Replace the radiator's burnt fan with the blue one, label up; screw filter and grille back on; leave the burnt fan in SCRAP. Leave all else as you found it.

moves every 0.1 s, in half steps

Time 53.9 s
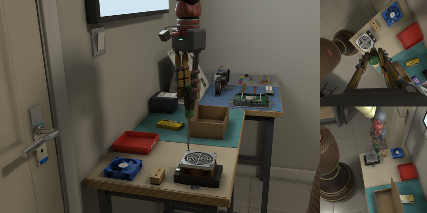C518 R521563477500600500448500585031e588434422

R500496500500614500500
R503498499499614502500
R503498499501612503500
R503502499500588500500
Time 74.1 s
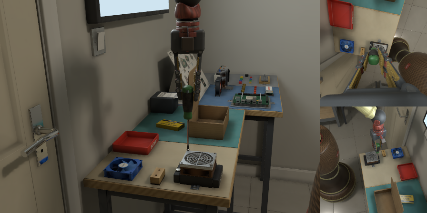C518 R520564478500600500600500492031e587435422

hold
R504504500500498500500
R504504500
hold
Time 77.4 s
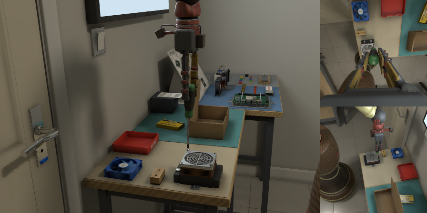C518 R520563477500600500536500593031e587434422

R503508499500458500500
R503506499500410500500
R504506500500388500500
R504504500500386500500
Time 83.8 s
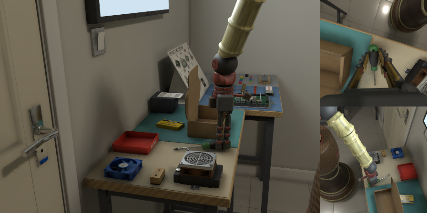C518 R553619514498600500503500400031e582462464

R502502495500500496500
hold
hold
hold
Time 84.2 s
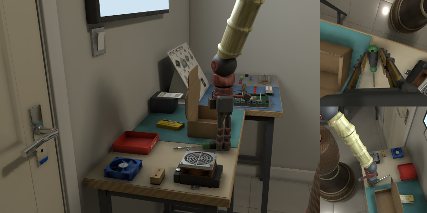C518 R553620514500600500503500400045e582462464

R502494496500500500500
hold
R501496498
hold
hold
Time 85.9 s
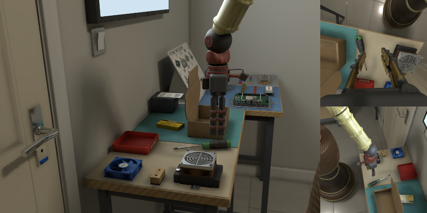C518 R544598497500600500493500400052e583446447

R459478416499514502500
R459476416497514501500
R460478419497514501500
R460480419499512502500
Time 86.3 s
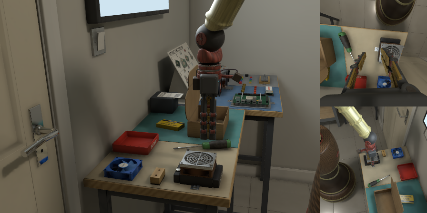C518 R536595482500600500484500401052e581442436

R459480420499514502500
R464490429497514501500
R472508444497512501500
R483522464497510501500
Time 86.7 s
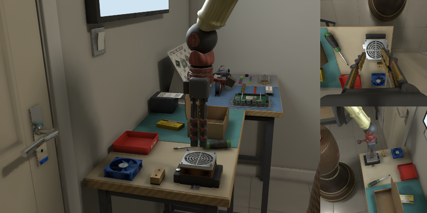C518 R528594466500600501474501404052e578440428

R494528484497508501500
R502522496
hold
hold
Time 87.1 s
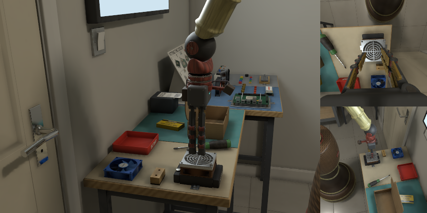C518 R528598465500600500471500404052e575442429

hold
hold
R502500501500500500540
R502502501500500500540
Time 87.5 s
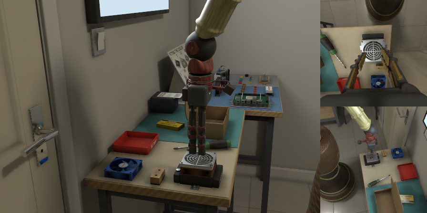C518 R528598465500600500471500404052e575442429

R502504501500500500540
R502506501502500501540
R503508499502500501540
R503510499500500500540
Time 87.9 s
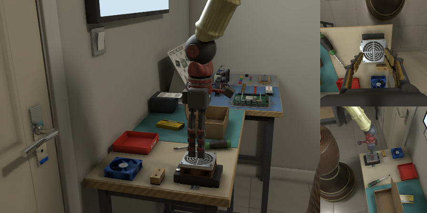C518 R528600465500600500471500404076e574443429

R502510501500500500535
R502510501
R503508499
R503508499
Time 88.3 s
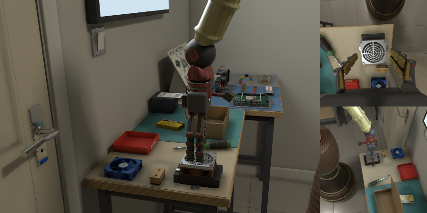C518 R528603465500600500471500404107e573445430

R503508499
R502510501
R502510501
R502510501
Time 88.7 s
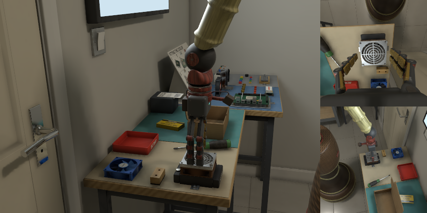C518 R528606465500600500471500404107e571446432

R503512499
R503516499
R502520501
R502522501
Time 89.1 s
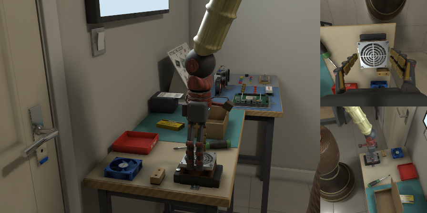C518 R527610465500600500471500404107e569449433

R503518499
R503510499
R502502501
hold
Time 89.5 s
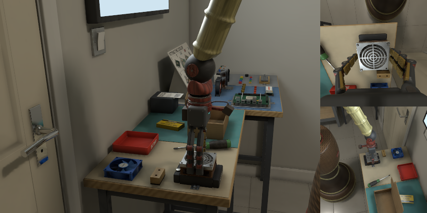C518 R528612465500600500471500404107e568451434

hold
R503496499500500500479
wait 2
R502498501
hold
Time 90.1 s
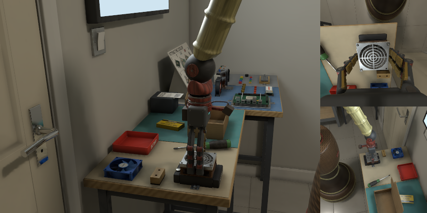C518 R528612465500600500471500404095e568451434

hold
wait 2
R503496499500500500492
hold
R502494501
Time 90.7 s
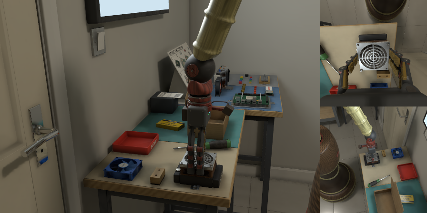C518 R528612465500600500471500404092e568451434

R502490501
R502486501
R503478499
R503470499
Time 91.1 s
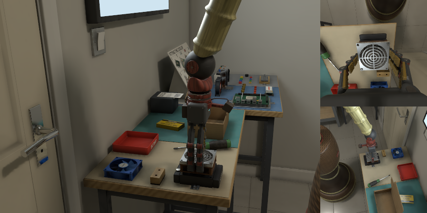C518 R527609465500600500471500404091e569449433

R503458499
R501450503
R492448514
R478454530
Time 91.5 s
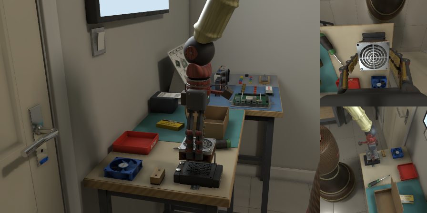C518 R527601466500600501471501404091e573444430

R457468553
R442482571
R436494579
R436500581
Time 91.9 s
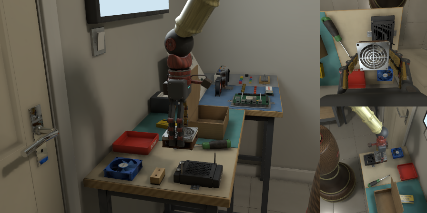C518 R513598481501600499471500404091e569449436

R436502581
R436502581
R436504579
R436506581
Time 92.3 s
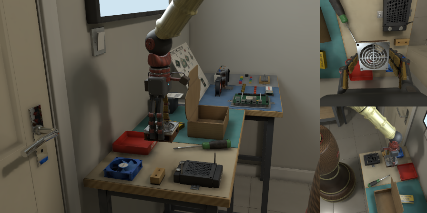C518 R499599499501600499471500404091e560459446

R434506580
R436506581
R440508576
R446512568
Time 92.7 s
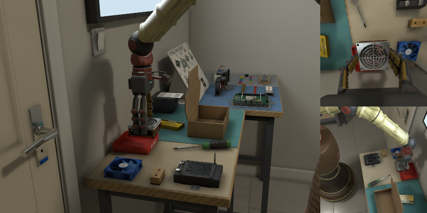C518 R485602516501600499471500404091e552474455

R454520554
R463524543
R477520527
R486512516
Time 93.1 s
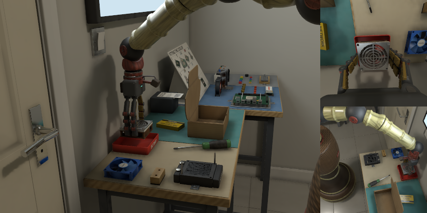C518 R478607524501600500471500404091e547487461

R495504506
hold
hold
hold
hold
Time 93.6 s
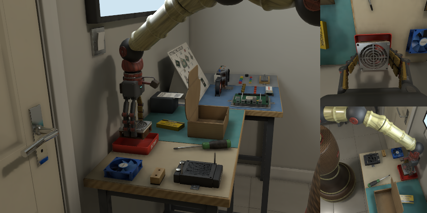C518 R477608525500600500471500404091e547489462

hold
R502494496
hold
hold
hold
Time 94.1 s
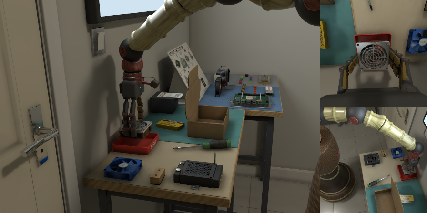C518 R477608524500600500471500404091e547488462

R503500499
R503504499
R503514499
R503522499
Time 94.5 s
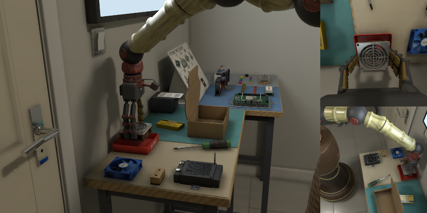C518 R477611525500600500471500404091e546490462

R503528499
R503528499
R503526499
R503522499
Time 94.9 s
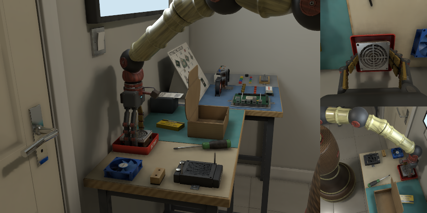C518 R477618525501600500471500404091e545494463

R500512500
R501504498
hold
hold
R503496499
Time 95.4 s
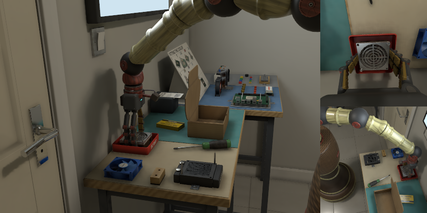C518 R477619525500600500471500404091e545496463

hold
R503496499500500500510
R503496499500500500506
hold
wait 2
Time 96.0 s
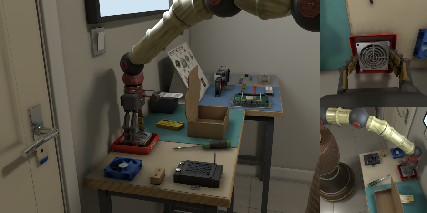C518 R477619525500600500471500404095e545496463

hold
hold
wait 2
R502492496
R502488496
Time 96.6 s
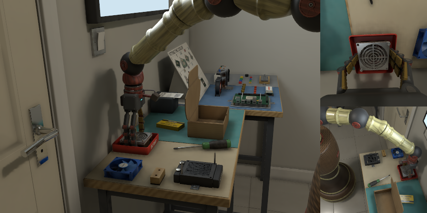C518 R477619525500600500471500404098e545496463

R501482498
R503480499
R503480499
R503486499
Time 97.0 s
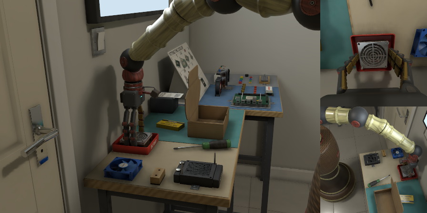C518 R477616525500600500471500404098e545493463

hold
hold
R503496499
hold
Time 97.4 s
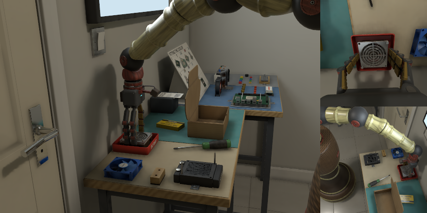C518 R477616525500600500471500404098e545493463

hold
hold
R501496498499500502489
hold
hold
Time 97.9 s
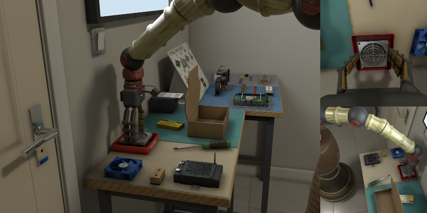C518 R477615525500600500471500404098e546493463

hold
hold
hold
hold
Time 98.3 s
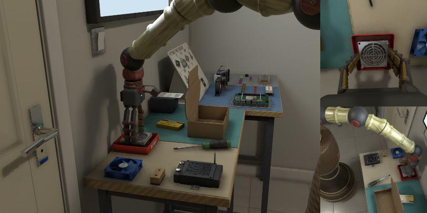C518 R477615525500600500471500404092e546493463

R503496499500500500493
R503492499500500500504
R503486499
R503476499
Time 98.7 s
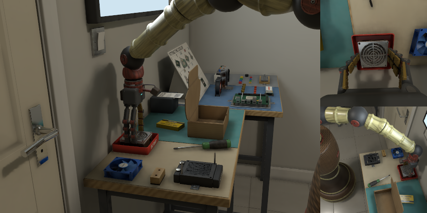C518 R477614525500600500471500404092e546492463

R503464497
R502456495
R501454492
R497458477
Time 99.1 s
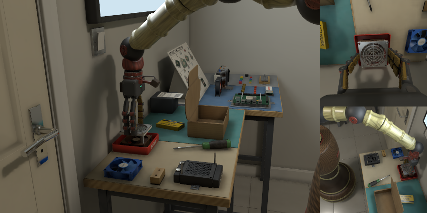C518 R477606524500600500471500404092e547487461

R492464455
R486472433
R484482414501502498500
R481490404
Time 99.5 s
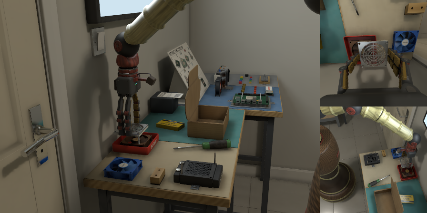C518 R474602509500600501470501405092e547479454

R480494403
R482496407
R483498409497500501500
R486502419
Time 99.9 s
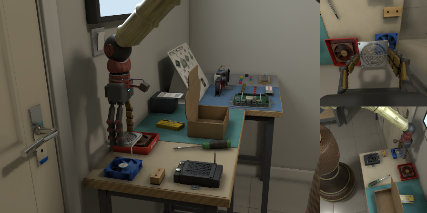C518 R470602489500600501470501405092e544473443

R489506432
R492510448
R493508466
R499504482
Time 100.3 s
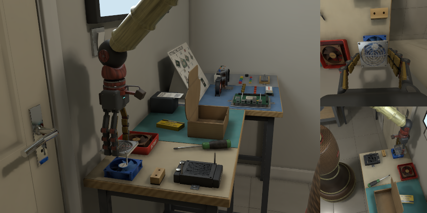C518 R468604479500600500470500405092e542472438

R501500492500502500500
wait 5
R504496502
hold
hold
hold
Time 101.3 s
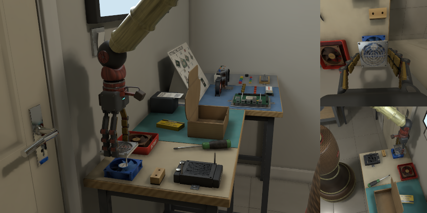C518 R468604479500600500469500405092e542472437

R507498499
R510500498
R513502495
R515504496
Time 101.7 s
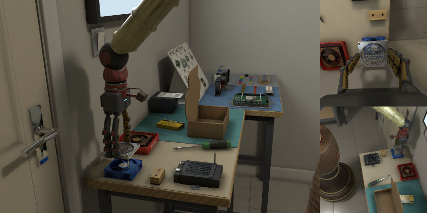C518 R469605478500600500469500405092e543471437

R513506495
R510506498
R505506498
R503506499
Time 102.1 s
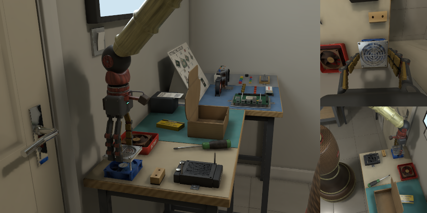C518 R470608477500600500469500405092e543471437

R503506499
R504508500
R504514500
R502518501
